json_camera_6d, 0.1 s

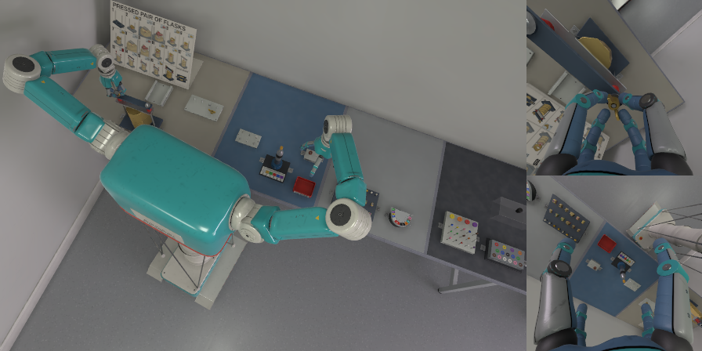R 199 -62 1284, -10 38 92, -88 -47 10, 126, tips 0 -73 123, 72 0 123, 0 72 123, -72 0 123. L -619 -353 1558, -10 39 91, -32 86 -40, 21, tips 0 18 123, 18 0 124, 0 -17 124, -17 0 123. Base. Camera 2419, 10 -38 -92
{"right": {"position": [0.199, -0.062, 1.284], "rotation": [-0.468, 0.798, -0.381, -0.879, -0.466, 0.102], "gripper": 0.126, "thumb": [0.000, -0.073, 0.123], "index": [0.072, 0.000, 0.123], "middle": [0.000, 0.072, 0.123], "ring": [-0.072, 0.000, 0.123]}, "left": {"position": [-0.619, -0.353, 1.558], "rotation": [0.943, 0.329, -0.043, -0.318, 0.858, -0.402], "gripper": 0.021, "thumb": [0.000, 0.018, 0.123], "index": [0.018, 0.000, 0.124], "middle": [0.000, -0.017, 0.124], "ring": [-0.017, 0.000, 0.123]}, "base": [0.000, 0.000, 0.000]}

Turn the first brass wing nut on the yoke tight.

{"right": {"position": [0.198, -0.063, 1.284], "rotation": [-0.468, 0.798, -0.380, -0.879, -0.466, 0.102], "gripper": 0.126, "thumb": [0.000, -0.073, 0.123], "index": [0.072, 0.000, 0.123], "middle": [0.000, 0.072, 0.123], "ring": [-0.072, 0.000, 0.123]}, "left": {"position": [-0.618, -0.357, 1.551], "rotation": [0.965, 0.261, -0.012, -0.243, 0.882, -0.405], "gripper": 0.021, "thumb": [0.000, 0.017, 0.123], "index": [0.017, 0.000, 0.124], "middle": [0.000, -0.017, 0.124], "ring": [-0.018, 0.000, 0.123]}, "base": [0.000, 0.000, 0.000]}
